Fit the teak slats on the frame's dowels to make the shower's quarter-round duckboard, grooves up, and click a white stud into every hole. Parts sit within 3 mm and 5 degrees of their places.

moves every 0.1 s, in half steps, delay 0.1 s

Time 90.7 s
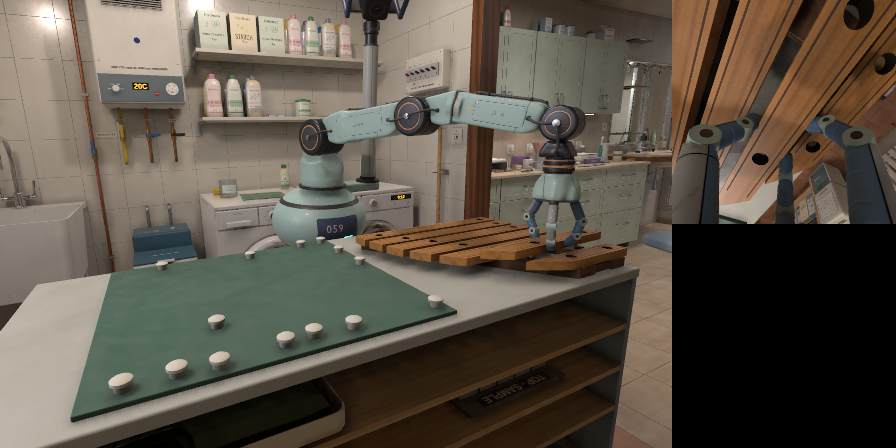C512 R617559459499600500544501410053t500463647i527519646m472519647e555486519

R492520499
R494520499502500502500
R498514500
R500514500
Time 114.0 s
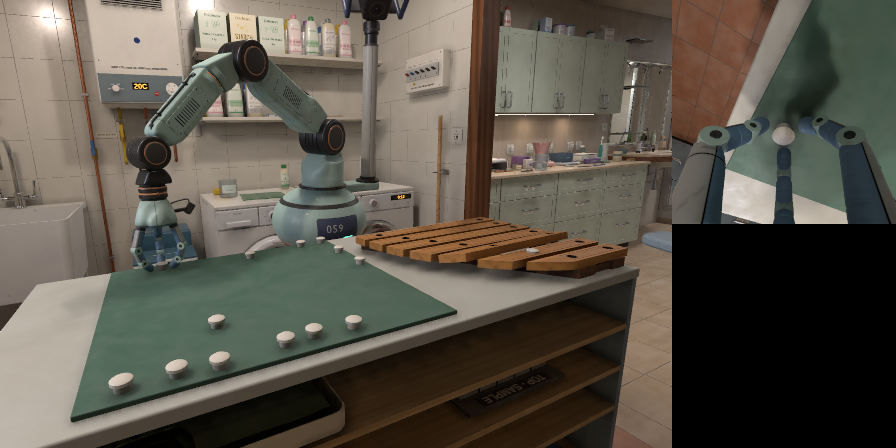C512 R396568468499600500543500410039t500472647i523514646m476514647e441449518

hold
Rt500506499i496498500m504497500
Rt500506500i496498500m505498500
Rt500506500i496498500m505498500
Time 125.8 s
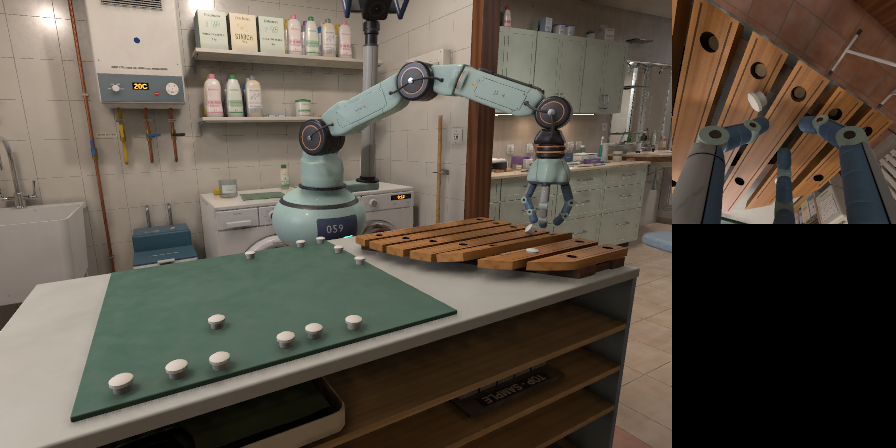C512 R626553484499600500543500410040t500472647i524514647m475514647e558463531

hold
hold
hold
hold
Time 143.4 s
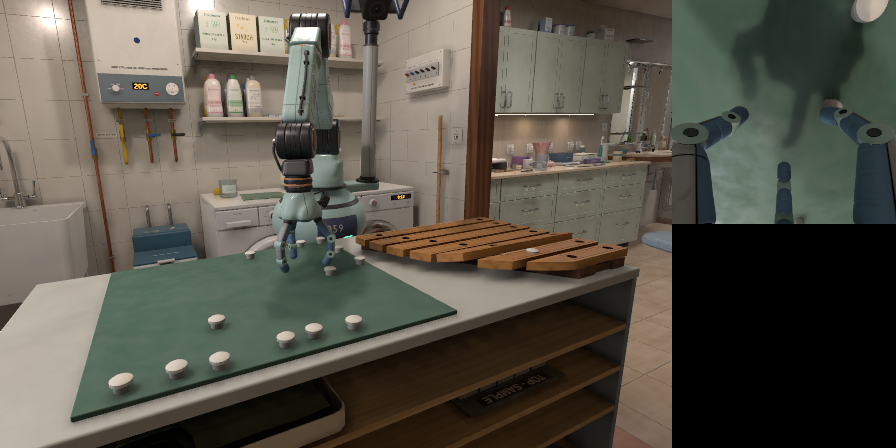C512 R480563453499600500543500410090t500447647i546527647m455526647e486436512

R502470498
R500466500
R500470502
R500482500
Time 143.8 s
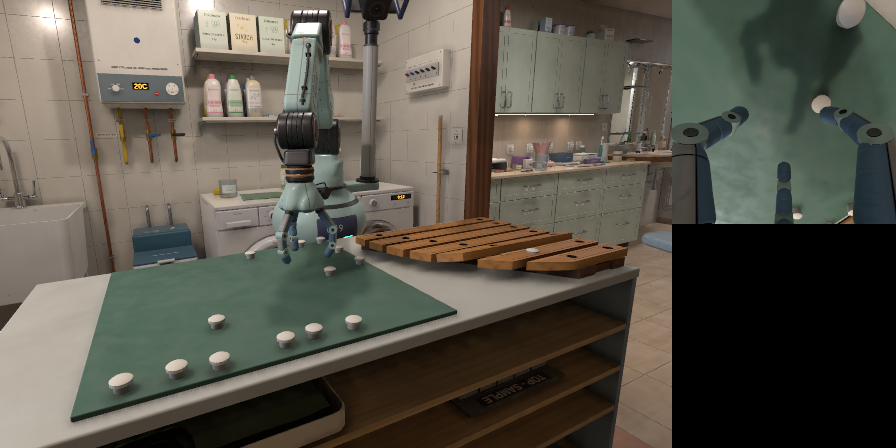C512 R480557453499600500543500410090t500447647i546527647m455526647e486432515

hold
hold
R514498498t500506500i495497500m505497500
R531498497t500512500i490494500m510494500
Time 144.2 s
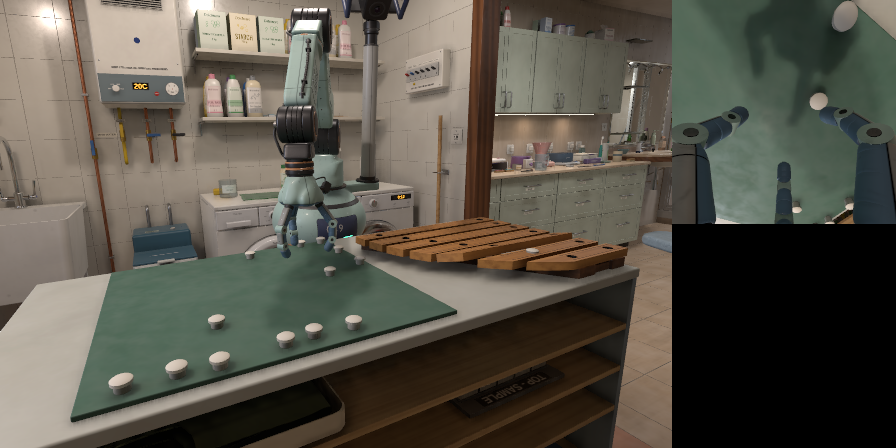C512 R480555453499600500543500410090t500447647i546527647m455526647e486432516

R545506495i490494500m510494500
R550518494t500512500i490494500m510494500
R548520494t500512500i490494500m511494500
R539516494t500513500i490494500m511494500
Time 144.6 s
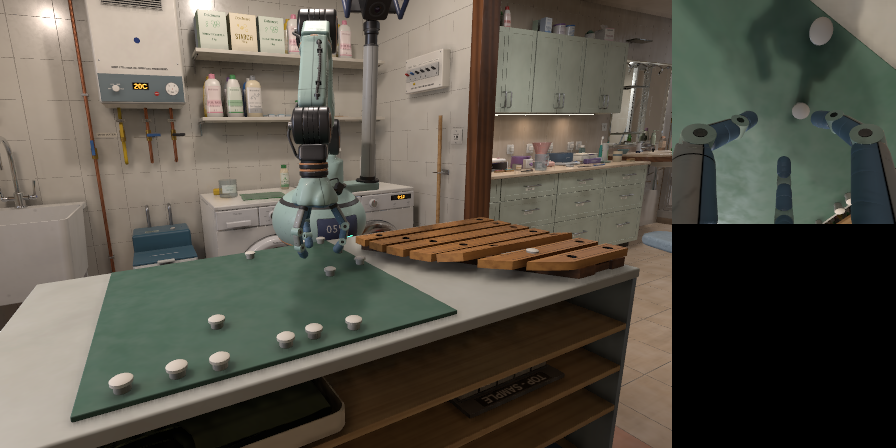C512 R490557452499600500543500410063t500461647i535520647m466520647e492434514

R523508498500500500500t500506500i491495500m506497500
R508504501t500505500i496497500m505497500
Rt500502499i499499499m502499499
Rt500506498i495497498m506496498
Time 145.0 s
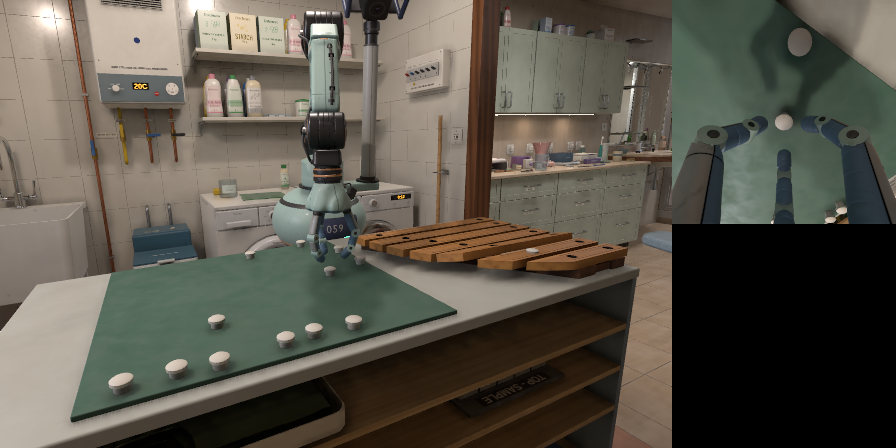C512 R495559451499600500543500410044t500470647i526515647m474515647e493435513

Rt500501500i499500500m501499500
Rt500504499i495497499m505497499
Rt500507498i491495497m509495497
Rt500498501i500500501m499501501
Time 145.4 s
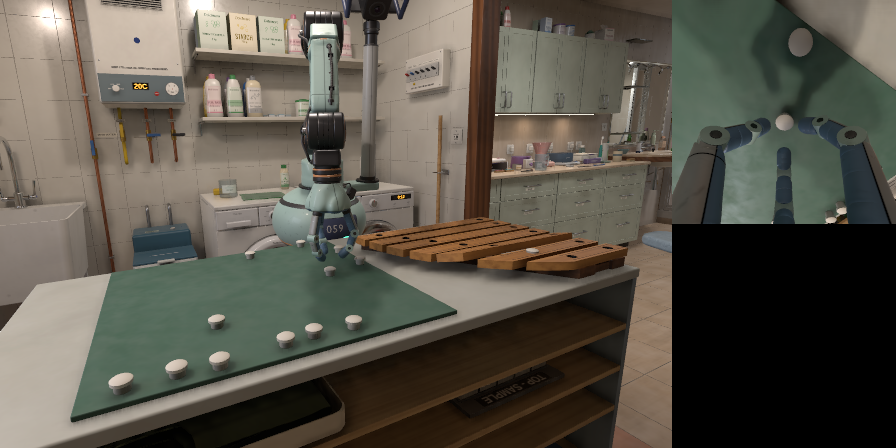C512 R494559451499600500543500410037t500474646i523513646m477513646e493435513

R500496500t500490501i508505501m491505501
R504478501t500477501i521512502m479512502
R514460500t500474500i524514501m476514501
R544458503498504500500
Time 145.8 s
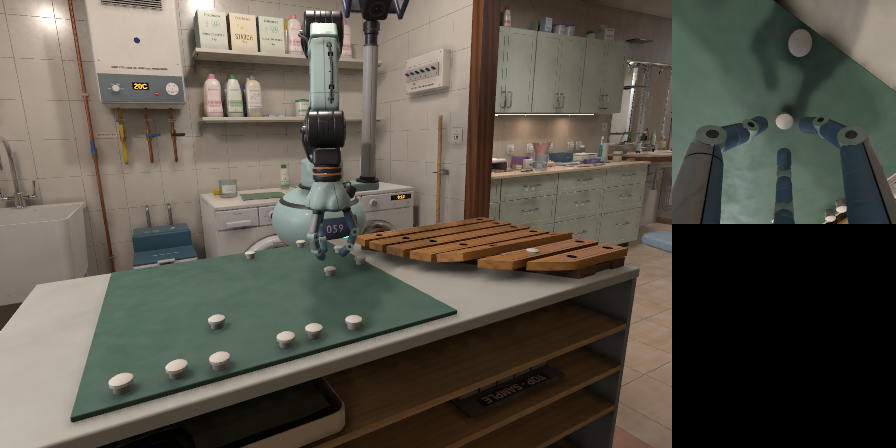C512 R495557451499600500543500410048t500467646i527516646m473516646e493434514

R574468504496508499500
R597482504494510499500
R603496505494510499500
R607500506494512499500
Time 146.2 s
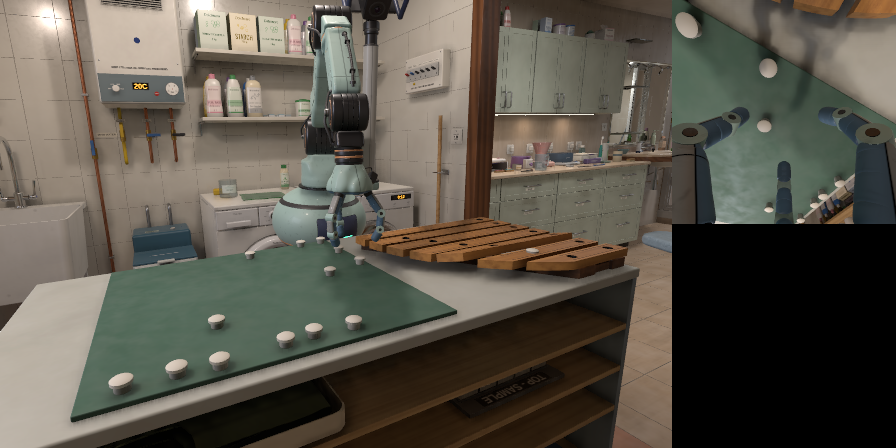C512 R511550452499600497538497408088t500448646i545526647m455526647e503430519

R607500506492512497500
R605502505492510497500
R604502507494510497500
R606500508494510497500
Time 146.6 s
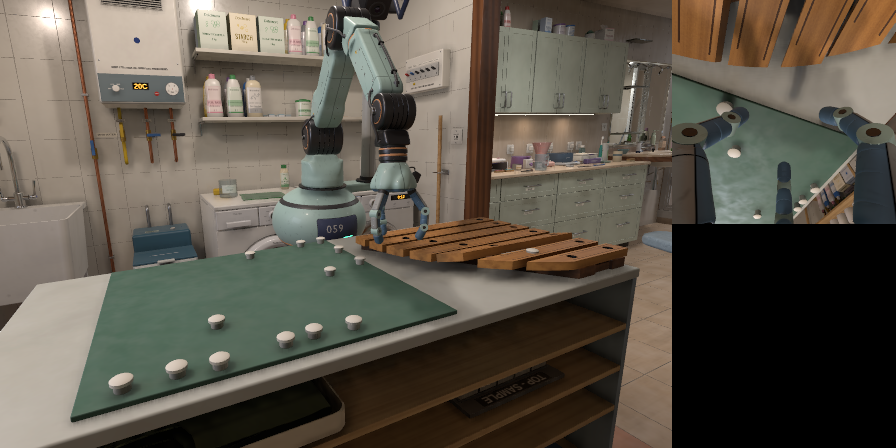C512 R532550453499600492531493405089t500448646i545526647m455526647e510431521

R605500505494510497500
R607500506494512497500
R607502506492512497500
R607502506492510497500
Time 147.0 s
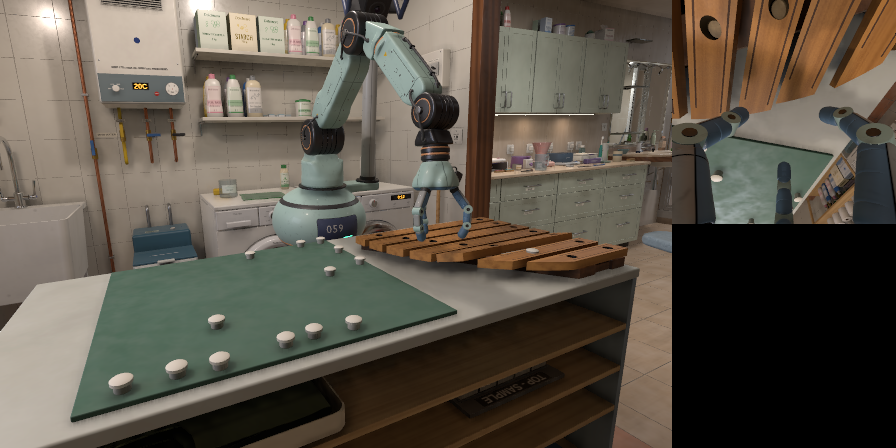C512 R557550454500599487522488403089t500448646i545526647m455526647e524436522

R605504505494510497500
R605508505495510495500
R598514506493510495500
R578516505494508497500
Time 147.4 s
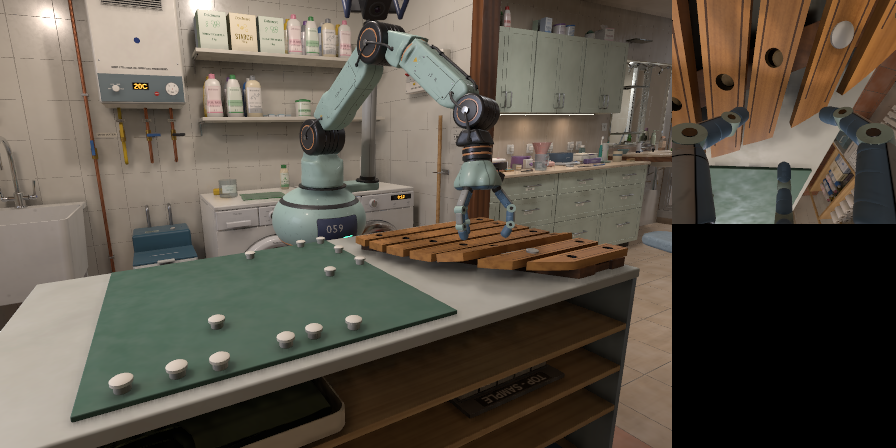C512 R577551455500599483515483402089t500448646i545526647m455526647e533441523

R556514503496504497500
R528508501498502498500
R506502501
hold
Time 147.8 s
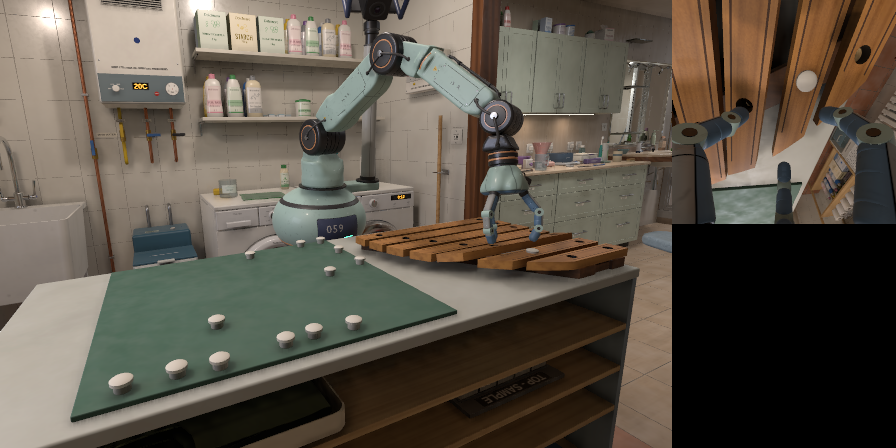C512 R590554456501598481510481402089t500448646i545526647m455526647e539447523

R500500500
hold
hold
hold
R500512500
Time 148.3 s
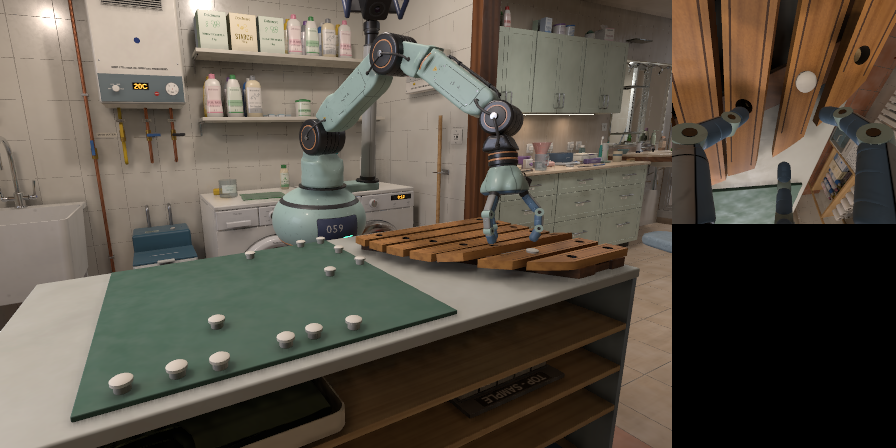C512 R590554456501598480510480402089t500448646i545526647m455526647e539447523

R500526500500500498500
R500526500
R500518500
R503510496
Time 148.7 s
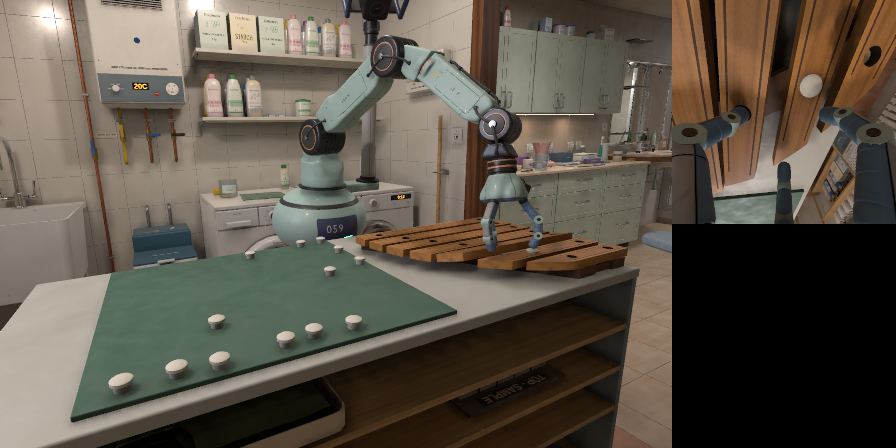C512 R590559456502598481510481402089t500448646i545526647m455526647e540449522

R506506491
R506504489
R504504488
hold
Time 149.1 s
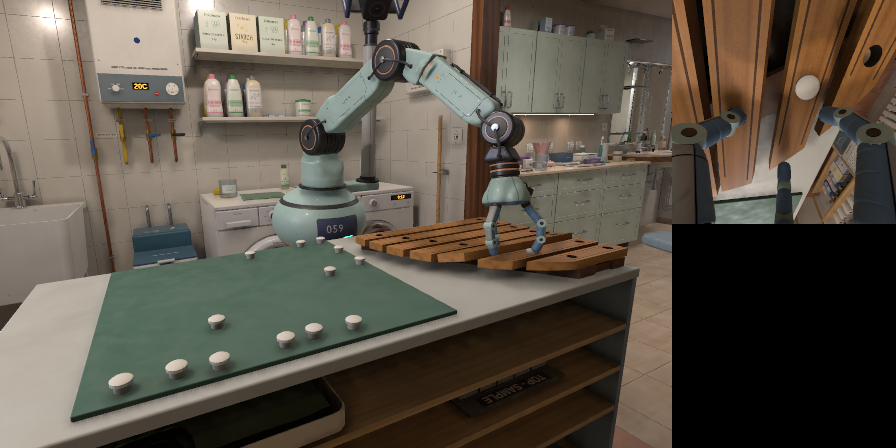C512 R591560454502598481510481402089t500447646i545526647m455526647e541451521

hold
hold
R502500500
hold
R500500500
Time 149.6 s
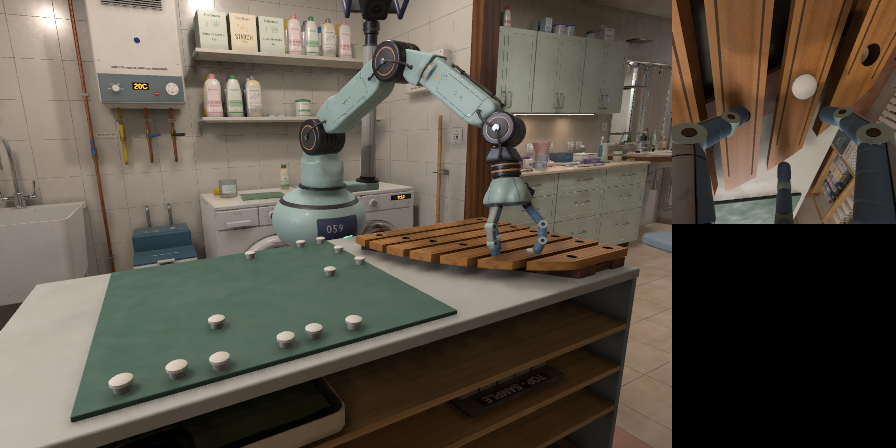C512 R591560454502598481510480402089t500447646i545526647m455526647e541452521

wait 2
R500486502
R499474504
R499478504
hold
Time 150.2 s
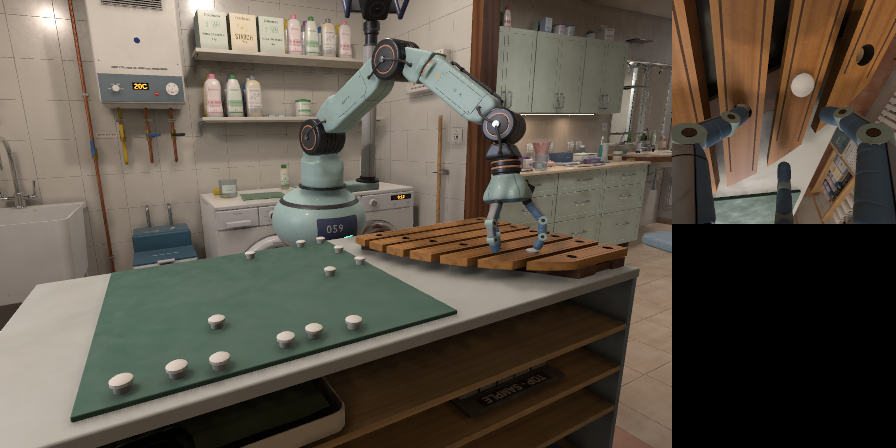C512 R591557454502598481510480402089t500447646i545526647m455526647e540449522

hold
hold
R488484500500498500500t500513500i490494500m510494500
R470472499502496502500
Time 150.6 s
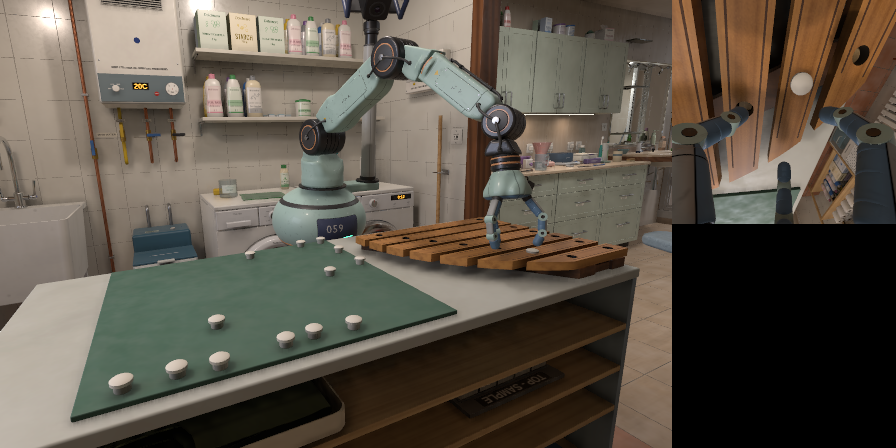C512 R591557454502598481510481402089t500447646i545526647m455526647e540449522

R438476498504494503500t500512500i490494500m510494500
R412492495506492503500t500512500i489494500m511494500
R398498493506490503500t500511500i489494500m511494500
R397500495506490503500t500510500i489494500m510494500
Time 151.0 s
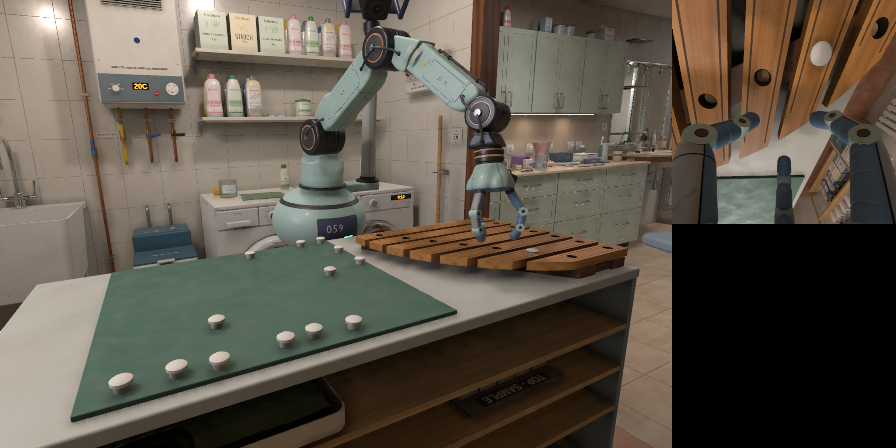C512 R579552454502599483515483403062t500462646i534520647m466520647e533442522

R395500497506490503500t500512496i484491494m516491494
R397500497506490503500t500503501i496498500m504498500
R395498495508488503500t500514494i482489491m519489491
R395498495508490503500t500497502i503501502m497501502
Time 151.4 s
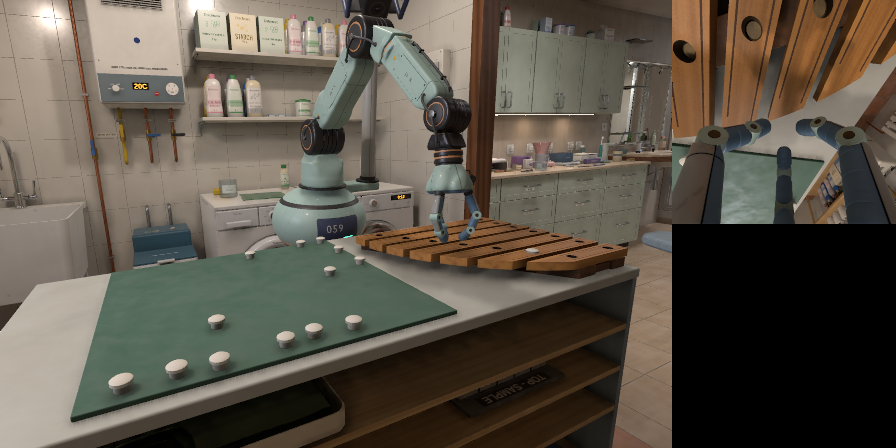C512 R556552453501599487523487403031t500475645i520511644m480512644e522436521

R395500495506490503500i505503502m495503502
R395500495506490503500
R397500495506490503500
R393500496508490503500
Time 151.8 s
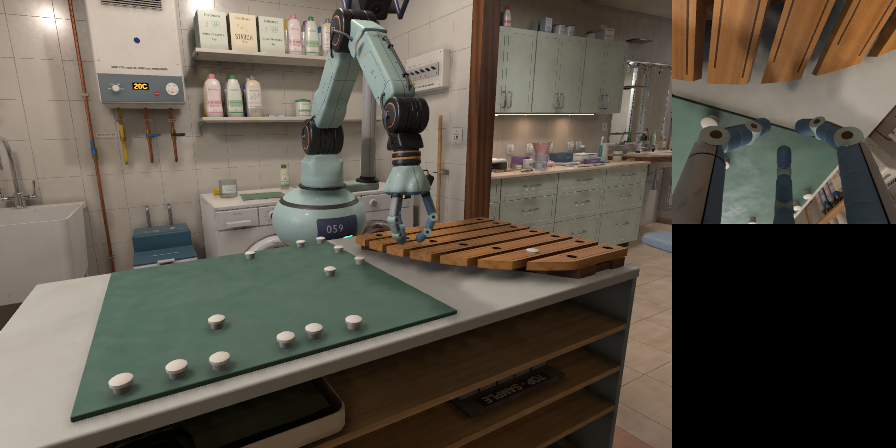C512 R534552452501600492530492405035t500473646i522512646m478513646e511432519

R395500497508490503500
R397504495506490503500
R399516495506490503500
R407528497506490503500
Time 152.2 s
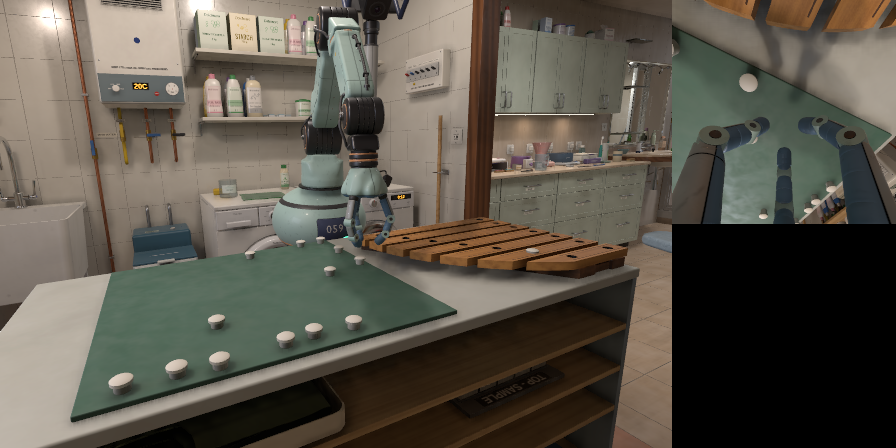C512 R511552451500600497538497408038t500473647i523514646m477514646e501431518

R430532496504492503500
R452530498
R478516498502498500500
hold
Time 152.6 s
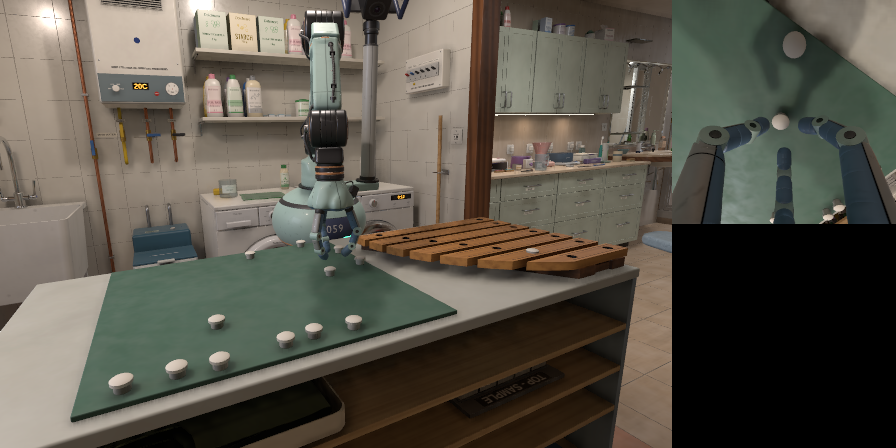C512 R494559451499600500543500410038t500473647i523514646m477514646e493435513

R500500500
hold
hold
R502520500
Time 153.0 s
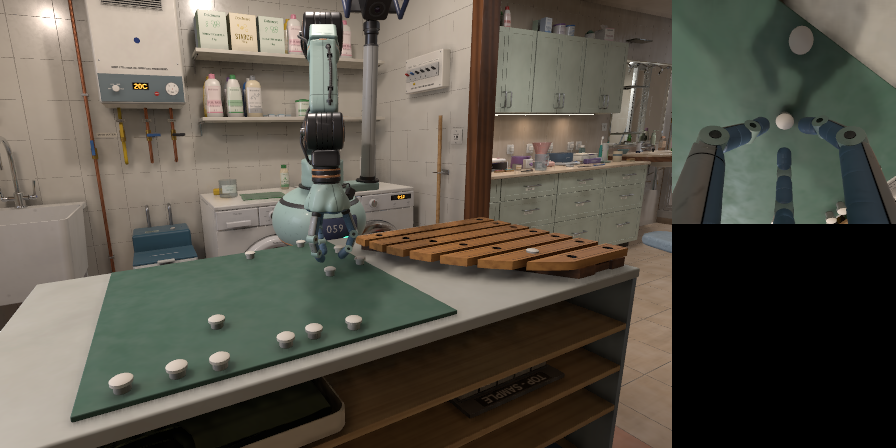C512 R494559451499600500544501410038t500473647i523514646m477514646e493435513

R502538500
R502540500
R500532500
R500516500
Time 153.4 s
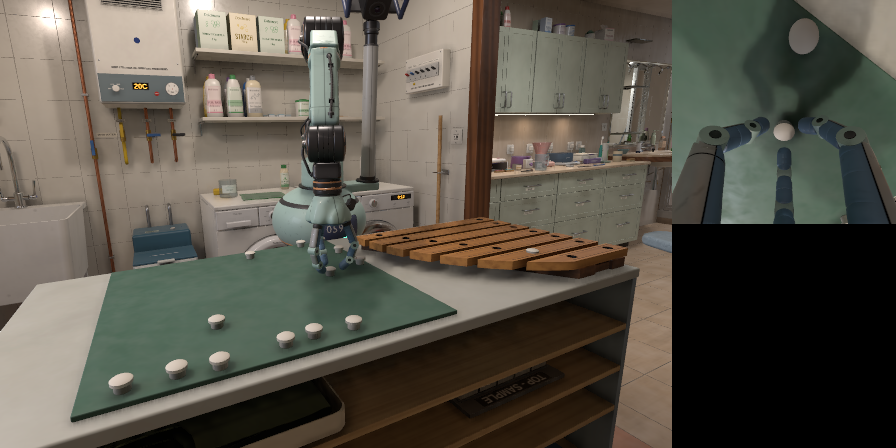C512 R494567451499600500544501410038t500473647i523514646m477514646e493439509

hold
R500500500
hold
Rt500505500i497498500m504497500
hold
Rt500505500i496498500
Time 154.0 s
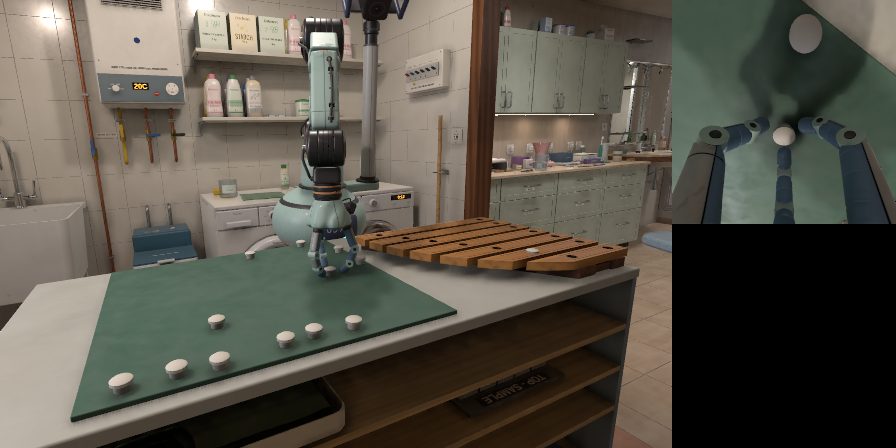C512 R494567451499600500544501410037t500473647i523513646m477514646e493440509

R500502500t500505500i496498500m504498500
Rt500505500i496498500m504498500
Rt500505500i496498500m504498500
Rt500505500i496498500m504498500
